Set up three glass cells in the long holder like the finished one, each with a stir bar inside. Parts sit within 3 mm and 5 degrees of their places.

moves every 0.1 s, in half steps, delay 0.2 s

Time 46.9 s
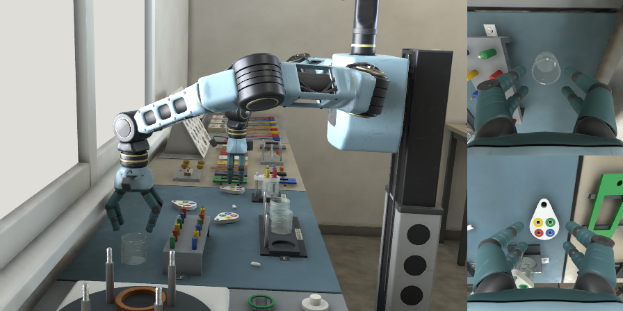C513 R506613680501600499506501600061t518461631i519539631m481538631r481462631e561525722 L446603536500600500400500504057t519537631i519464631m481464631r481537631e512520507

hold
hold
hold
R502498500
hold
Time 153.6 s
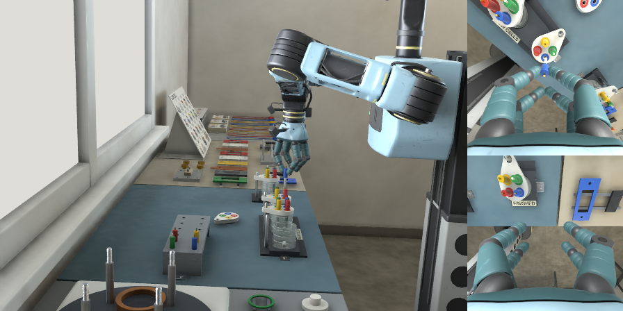C513 R552584681500600500503500600054t518465631i519535631m481536631r481465631e622530711 L542588616500600500432500574007t519511631i519488631m481493629r481507629e531508544

hold
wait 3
L500500500498500498500
L500504500496500496500
L500512500
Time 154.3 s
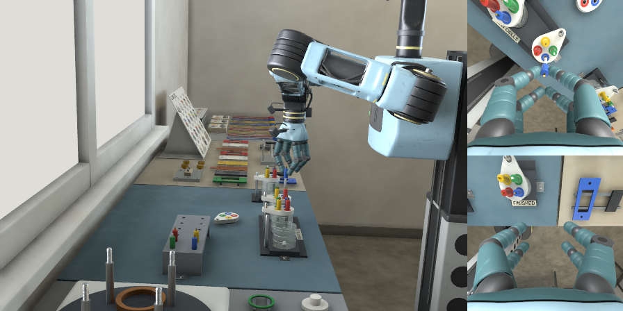C513 R552584681500600500503500600054t518465631i519535631m481536631r481465631e622530711 L542589616500600500432500574007t519511631i519488631m481493629r481507629e531508544

L502520498
L502532498
L502544498
L502552498
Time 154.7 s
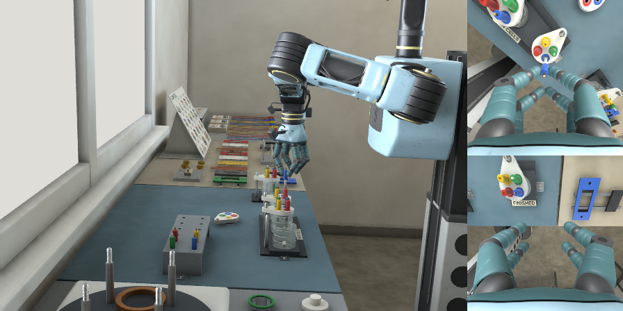C513 R552584681500600500503500600054t518465631i519535631m481536631r481465631e622530711 L542590616502600498432503574007t519511631i519488631m481493629r481507629e531510546

L502552498
L502540498
L502526498t500496499i500507497m500502499r500498499
Lt500499500i500502499m500501500r500499500
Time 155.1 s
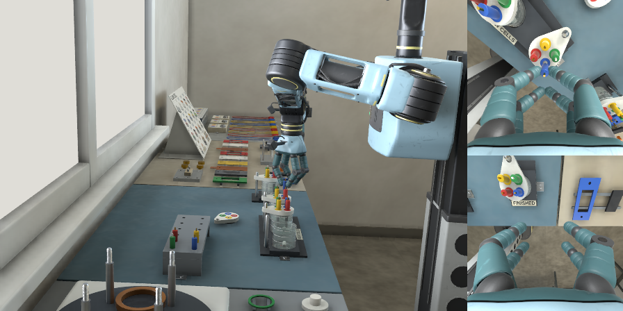C513 R552584681500600500503500600054t518465631i519535631m481536631r481465631e622530711 L542599616502600497432503574007t519511631i519488631m481493629r481507629e531514547

Lt500501500i500499500m500499500r500501500
Lt500503500i500497500m500497500r500503500
Lt500505500i500495500m500495500r500505500
hold
